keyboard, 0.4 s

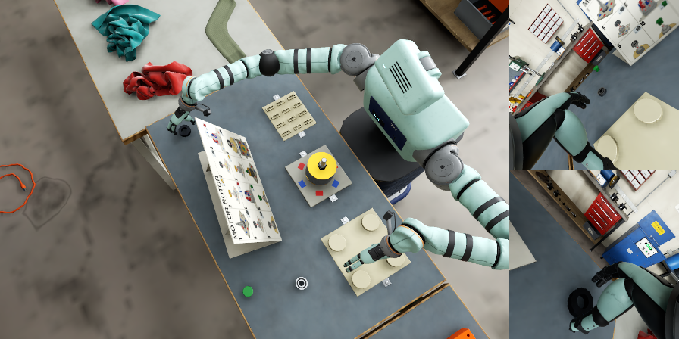R -321 1237 623, 2 100 0, -87 2 -50, 66, tips 13 -1 105, 18 77 105, 4 78 105. L 290 1155 125, 0 100 0, 87 0 50, 81, tips 13 23 96, 18 -101 97, 3 -102 98. Base. Camera 1279, -4 94 34, 100 4 0

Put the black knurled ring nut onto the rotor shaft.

R> a3 f8 s1 x3 index 0 1 0 middle 0 -1 0
